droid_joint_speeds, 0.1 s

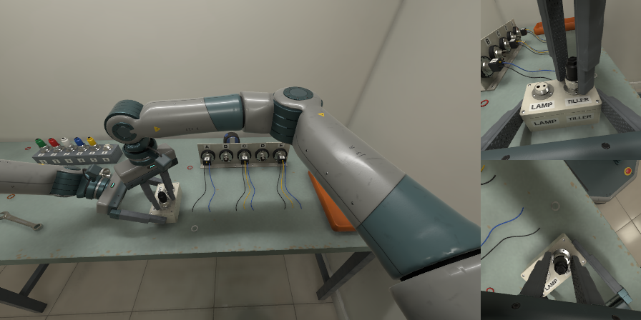R joints 93 -7 -90 89 -87 90 -124, 491 189 871, 0 0 -100, -64 77 0, 37. L joints -65 126 27 109 13 38 -129, 517 199 828, 1 -88 -47, -100 -1 0, 120. Torso joints 590. Base. Head -5 41. Camera 139 -4 1323, 75 -7 -66, -9 -100 0

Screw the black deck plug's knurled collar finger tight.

[0.00, 0.00, 0.00, 0.00, 0.00, 0.00, 0.00, 0.71, 0.00, 0.00, 0.00, 0.00, 0.00, 0.00, 0.00, 0.14, 0.000, 0.000, 0.000, 0.00, 0.00, 0.00]
